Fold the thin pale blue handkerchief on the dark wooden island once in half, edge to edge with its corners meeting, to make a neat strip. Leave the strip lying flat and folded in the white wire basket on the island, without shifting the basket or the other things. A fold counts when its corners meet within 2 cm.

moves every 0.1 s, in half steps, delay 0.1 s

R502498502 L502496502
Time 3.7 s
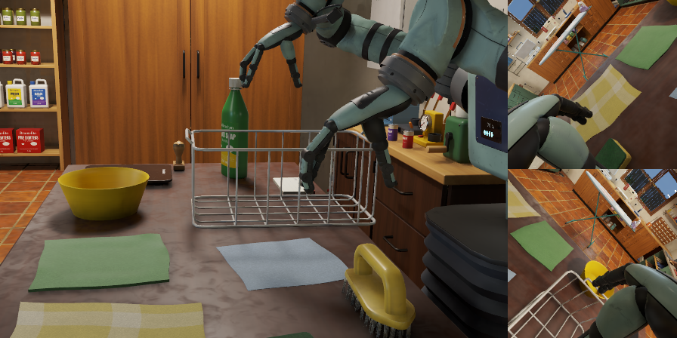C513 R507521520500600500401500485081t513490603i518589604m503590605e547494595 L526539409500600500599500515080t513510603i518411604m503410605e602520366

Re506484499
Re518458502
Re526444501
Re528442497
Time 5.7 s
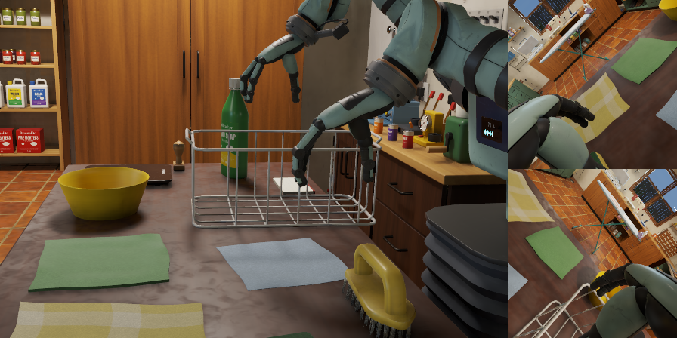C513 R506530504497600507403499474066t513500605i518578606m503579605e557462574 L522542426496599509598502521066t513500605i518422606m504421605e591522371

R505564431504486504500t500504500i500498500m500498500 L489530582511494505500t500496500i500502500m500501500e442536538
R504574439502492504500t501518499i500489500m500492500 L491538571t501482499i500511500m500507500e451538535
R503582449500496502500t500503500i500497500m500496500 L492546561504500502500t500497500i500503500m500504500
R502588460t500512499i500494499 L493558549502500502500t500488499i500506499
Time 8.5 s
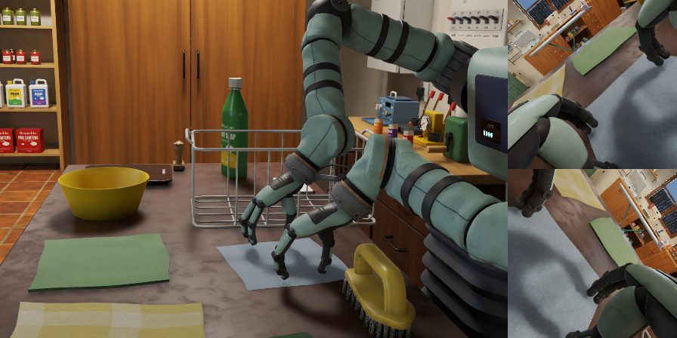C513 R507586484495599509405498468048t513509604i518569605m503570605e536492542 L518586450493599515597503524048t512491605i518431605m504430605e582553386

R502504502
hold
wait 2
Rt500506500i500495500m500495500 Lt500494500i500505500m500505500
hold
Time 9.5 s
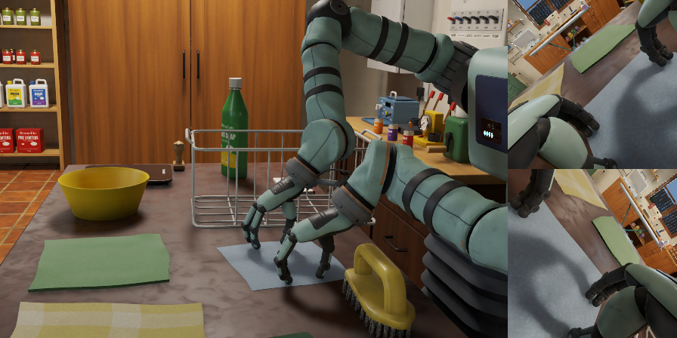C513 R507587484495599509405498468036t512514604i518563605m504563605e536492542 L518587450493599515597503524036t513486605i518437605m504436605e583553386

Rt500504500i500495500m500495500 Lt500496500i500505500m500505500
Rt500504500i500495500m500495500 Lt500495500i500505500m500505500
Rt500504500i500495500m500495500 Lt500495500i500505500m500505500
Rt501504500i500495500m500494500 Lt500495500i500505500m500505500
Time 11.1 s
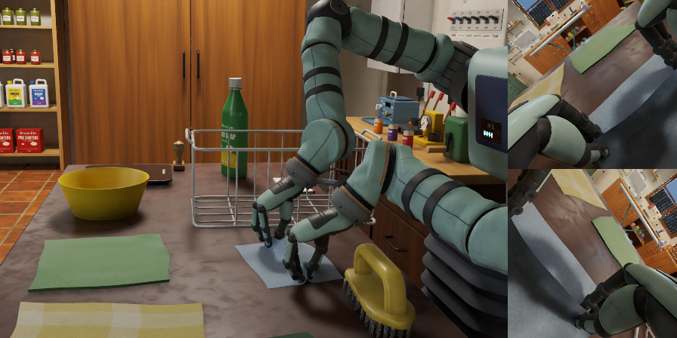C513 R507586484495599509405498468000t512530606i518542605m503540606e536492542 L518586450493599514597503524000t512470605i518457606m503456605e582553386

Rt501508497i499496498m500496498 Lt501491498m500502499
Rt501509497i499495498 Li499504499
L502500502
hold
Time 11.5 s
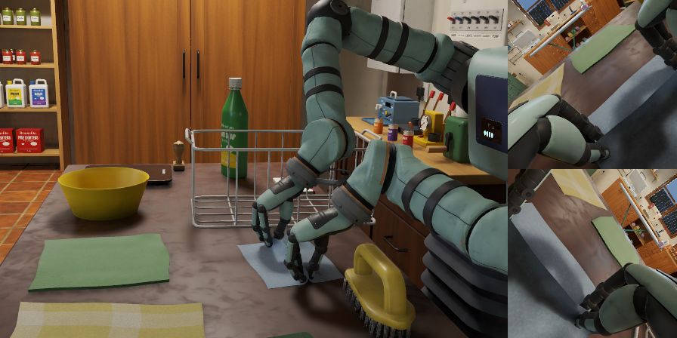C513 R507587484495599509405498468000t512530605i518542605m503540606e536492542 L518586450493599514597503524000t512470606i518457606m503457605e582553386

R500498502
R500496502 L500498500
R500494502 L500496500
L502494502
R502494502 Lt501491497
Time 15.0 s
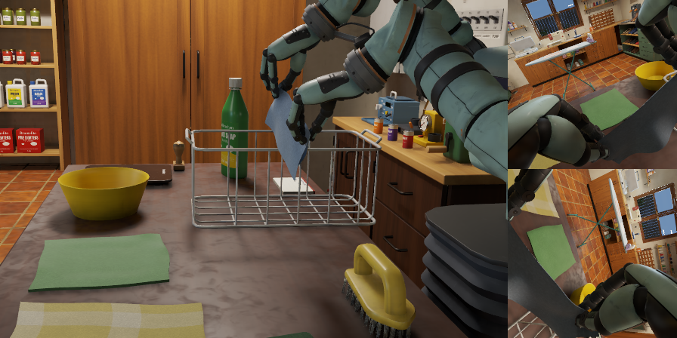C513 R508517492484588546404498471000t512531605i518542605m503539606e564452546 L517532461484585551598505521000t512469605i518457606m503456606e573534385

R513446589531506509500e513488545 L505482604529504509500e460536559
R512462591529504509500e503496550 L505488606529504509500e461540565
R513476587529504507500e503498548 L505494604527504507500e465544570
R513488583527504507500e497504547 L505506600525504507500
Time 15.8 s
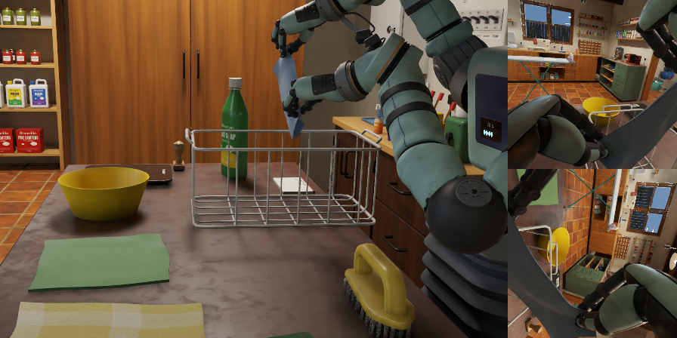C513 R513507528480562576403498476000t512531605i518542605m503539606e566452567 L519532504481557580598508518000t512469605i518457606m503456606e562553414

R509522545510502503500 L506532558512500503500
R507510525506502501500 L506518534506500501500
R505502508
R504498498502500500500
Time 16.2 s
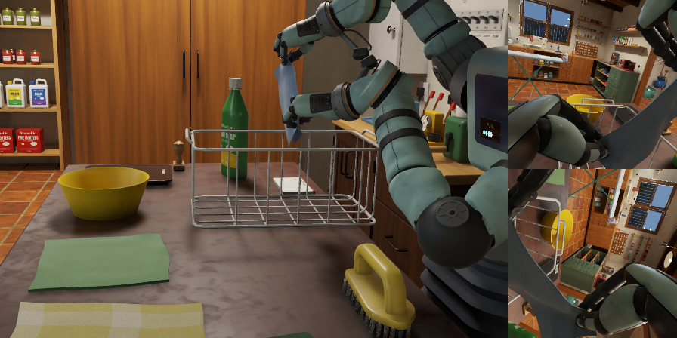C513 R514511536480556580403498477000t512531605i518542605m503539606e566453570 L519538514480552583598508518000t512469605i518457606m503456606e563558421

hold
hold
hold
hold
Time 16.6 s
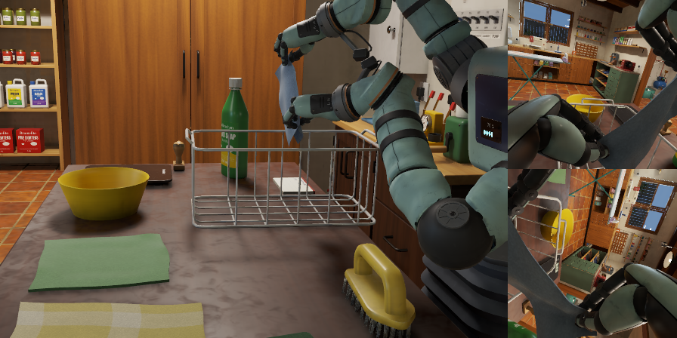C513 R514511536480556581403499477000t512531605i518542605m503539606e566453570 L519538514480552583598508518000t512469605i518457606m503456606e563558420

hold
hold
hold
R502496500
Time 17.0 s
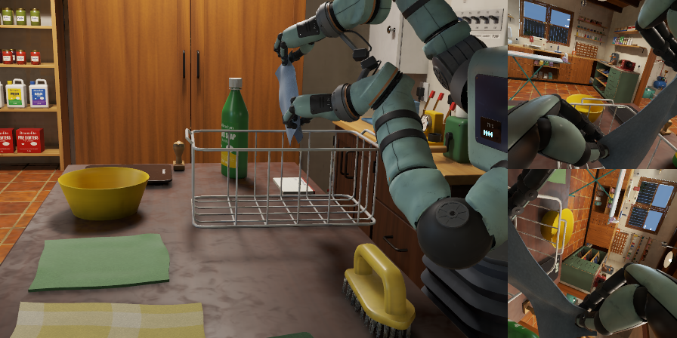C513 R515511536480556580403499477000t512531605i518542605m503539606e566453570 L519538514480552583598508518000t512469605i518457606m503456606e563558420

hold
hold
hold
hold
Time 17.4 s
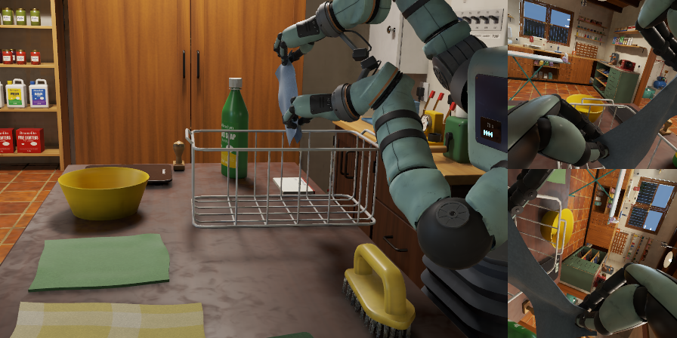C513 R514511536480556580403499477000t512531605i518542605m503539606e566453570 L519538514480552583598508518000t512469605i518457606m503456606e563558420

hold
hold
hold
hold
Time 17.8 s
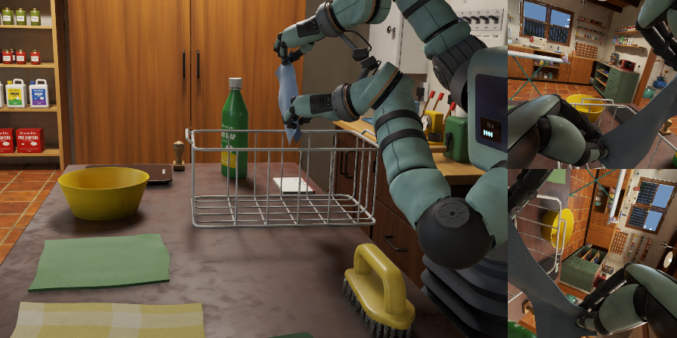C513 R514511536480556580403499477000t512531605i518542605m503539606e566453570 L519538514480552583598508518000t512469605i518457606m503456606e563558420

hold
hold
hold
hold
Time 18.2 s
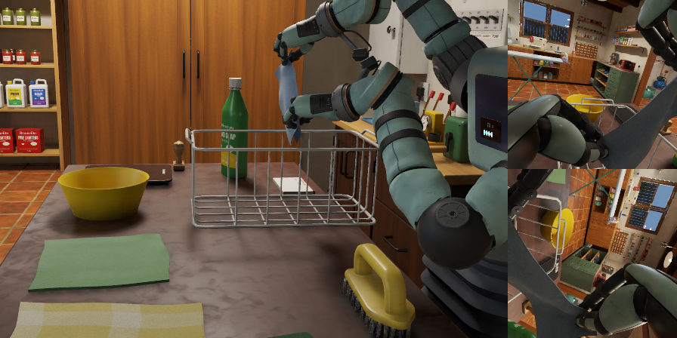C513 R514511536480556580403499477000t512531605i518542605m503539606e566453570 L519538514480552583598508518000t512469605i518457606m503456606e563558420

hold
hold
hold
hold
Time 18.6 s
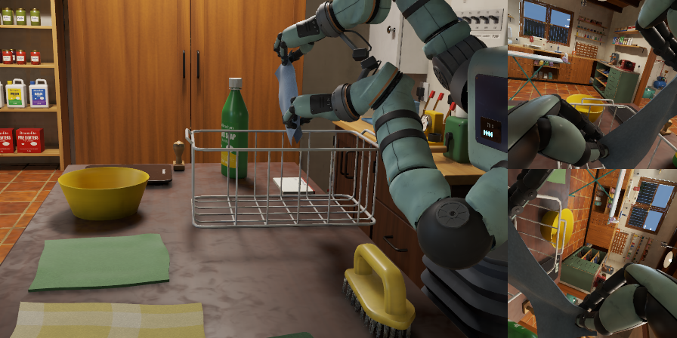C513 R514511536480556580403499477000t512531605i518542605m503539606e566453570 L519538514480552583598508518000t512469605i518457606m503456606e563558420

hold
hold
hold
hold
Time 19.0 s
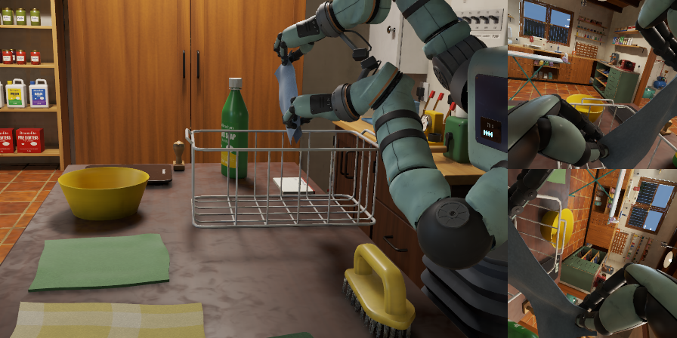C513 R514511536480556580403499477000t512531605i518542605m503539606e566453570 L519538514480552583598508518000t512469605i518457606m503456606e563558420

hold
hold
hold
hold
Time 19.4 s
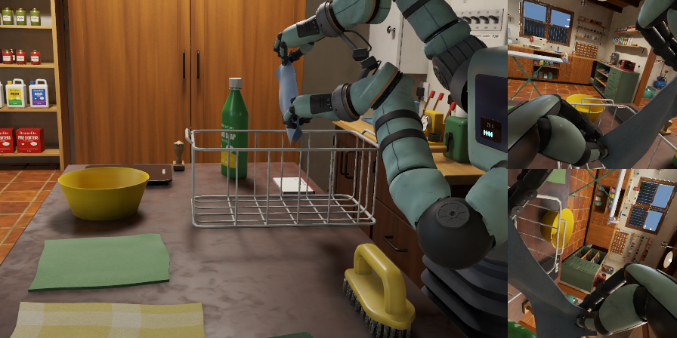C513 R514511536480556580403499477000t512531605i518542605m503539606e566453570 L519538514480552583598508518000t512469605i518457606m503456606e563558420

Li499506498
hold
hold
hold
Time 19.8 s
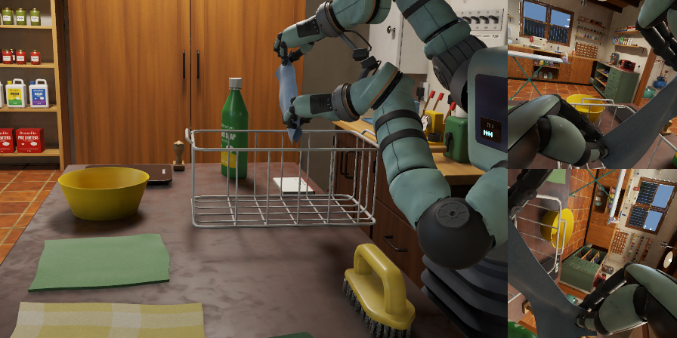C513 R514511536480556580403499477000t512531605i518542605m503539606e566453570 L519538514480552583598508518000t512469605i518457606m503456606e563558420

hold
hold
hold
hold
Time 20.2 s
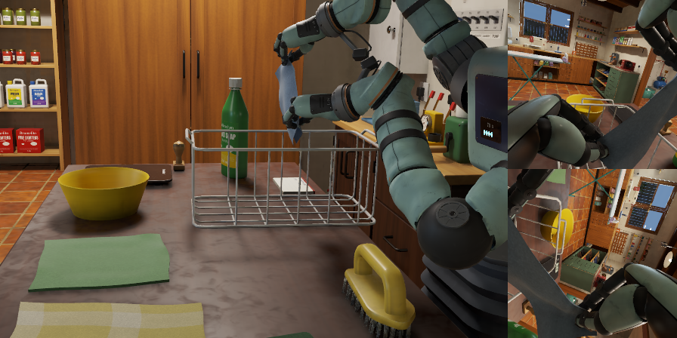C513 R514511536480556580403499477000t512531605i518542605m503539606e566453570 L519538514480552583598508518000t512469605i518457606m503456606e563558420

hold
Lt501493499i500504499m501502499
Lt501500499i500496500m500496499
Lt501508499i500487500m500488499
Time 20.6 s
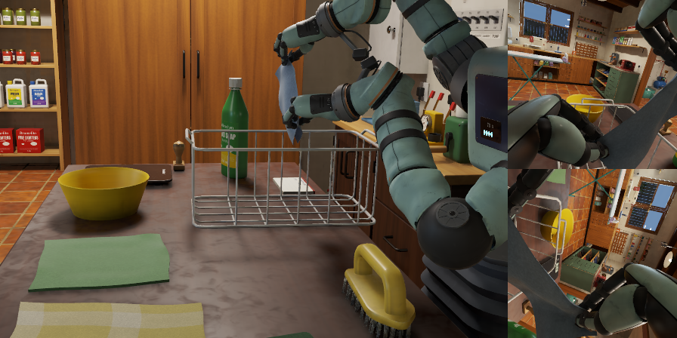C513 R514511536480556580403499477000t512531605i518542605m503539606e566453570 L519538514480552583598508518000t512469605i518457606m503456606e563558420

Lt501512499i500485500m500486499
Li500483500m500488500
Lt500507500i500491499
Li500497499
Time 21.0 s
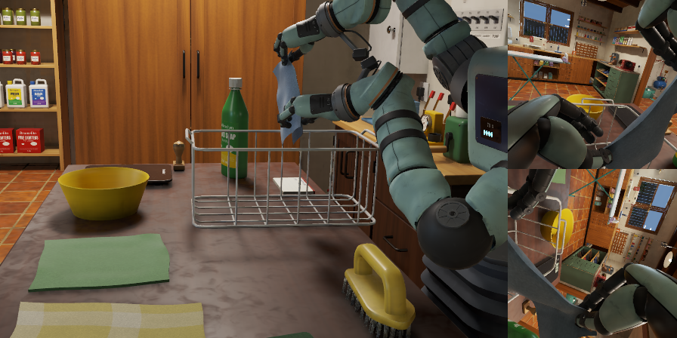C513 R514511536480556580403499477000t512531605i518542605m503539606e566453570 L519538514480552583598508518026t513480604i518440606m503441605e563558420

hold
hold
hold
L504494496
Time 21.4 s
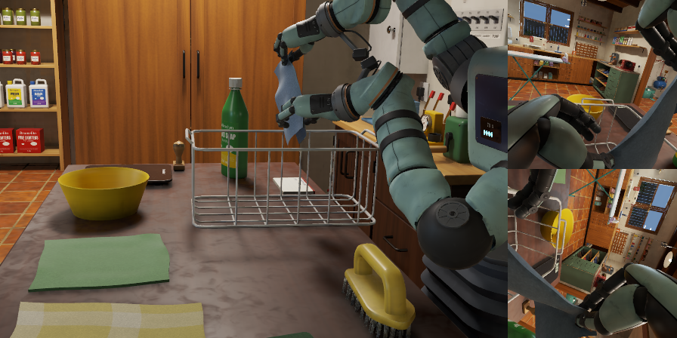C513 R514511536480556580403499477000t512531605i518542605m503539606e566453570 L519538514480552583598508518027t513481605i518441605m503440605e563558420

L506488483
L511478467
L514464446
L519452430e507470437
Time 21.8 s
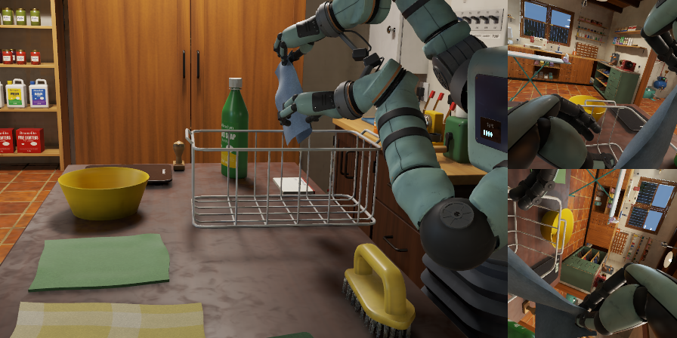C513 R514511536480556580403499477000t512531605i518542605m503539606e566453570 L520535508480552583598508518027t513481605i518441605m503440605e564557415

L523446417e514462424
L520454427
L512474463
hold
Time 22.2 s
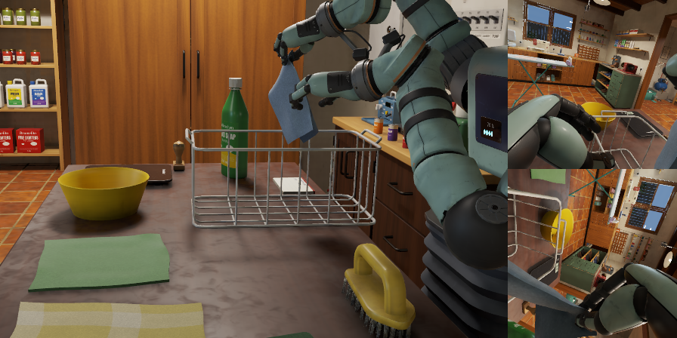C513 R515511536480556581403498477000t512531605i518542605m503539606e566453570 L524525493480551583598509518027t513481605i518441605m503440605e567550402

hold
hold
hold
hold
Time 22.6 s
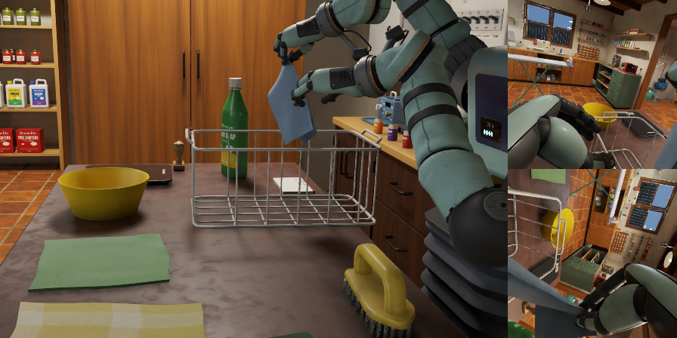C513 R514511536480556580403499477000t512531605i518542605m503539606e566453570 L524525493480552583598508518027t513481605i518441605m503440605e566550402

hold
hold
hold
hold
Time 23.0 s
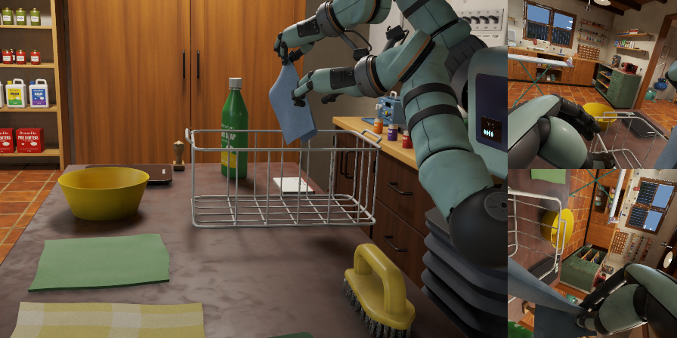C513 R514511536480556580403498477000t512531605i518542605m503539606e566453570 L524525493480552583598508518027t513481605i518441605m503440605e566550402

hold
hold
hold
hold
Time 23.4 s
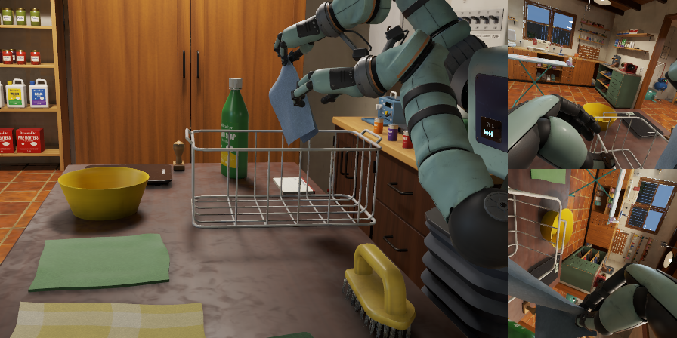C513 R514511536480556580403499477000t512531605i518542605m503539606e566453570 L524525493480552583598508518027t513481605i518441605m503440605e566550402

hold
hold
hold
R517518504500496496500 L505498469
R533538507501494492500 L505498437
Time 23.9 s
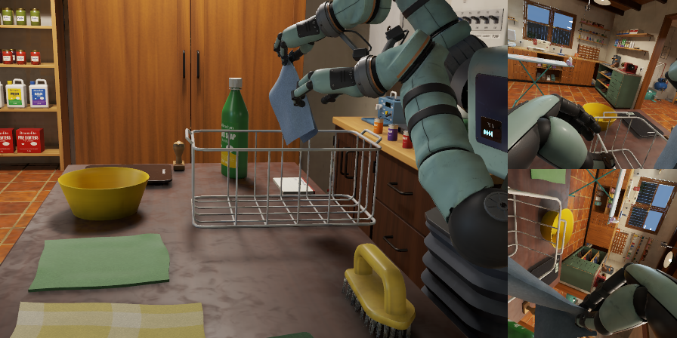C513 R515512536480556580403499476000t512531605i518542605m503539606e566453571 L524525492480552583598508518027t513481605i518441605m503440605e568550400

R539548508503492490500 L509496429
R537552508503490490500 L509496431
R533560509503488488500 L505496437
R529566511504486483500 L504496445
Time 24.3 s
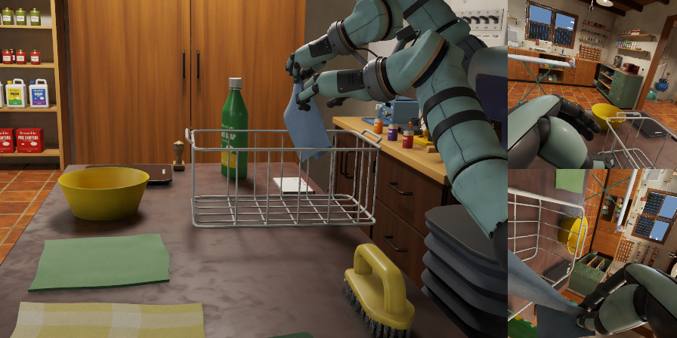C513 R523525538478556580406508468000t512531605i518542605m503539606e563455571 L525525475480551583598508518027t513481605i518441605m503440605e579550387

R519574510504482479500e459542514 L505498449
R509578509502480478500e452554523 L505498455
R495572509497482474500 L503498474
R481562508495484472500
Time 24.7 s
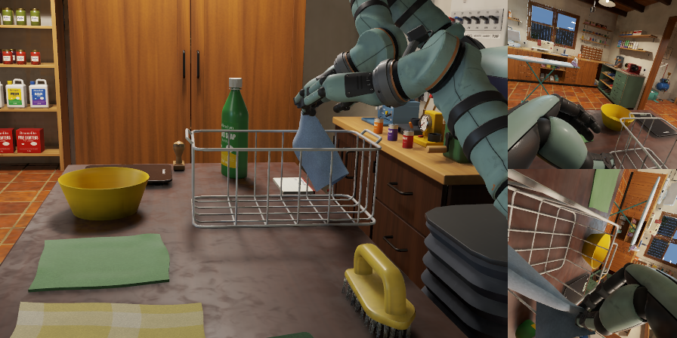C513 R525540539476557578412522457000t512531605i518542605m503539606e554465576 L526525465480552583598508518027t513481605i518441605m503440605e586550381

R473554507491486473500
R468548505489488471500
R468544501489490471500
R468542499489490473500
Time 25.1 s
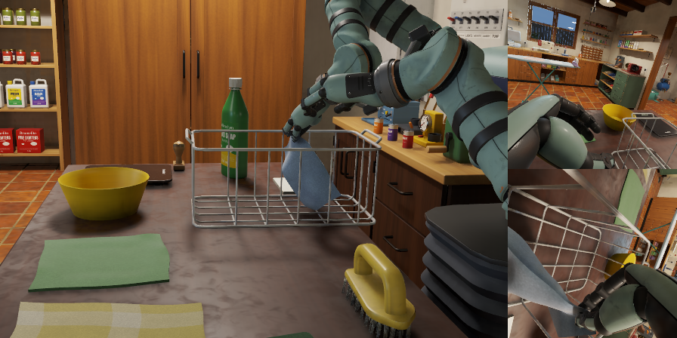C513 R519553540483567572424537447000t512531605i518542605m503539606e550477585 L526525465480552583598508518027t513481605i518441605m503440605e587550381

R466540498491490475500
R465538496493490475500
R467536495495490472500
R465534496497490472500
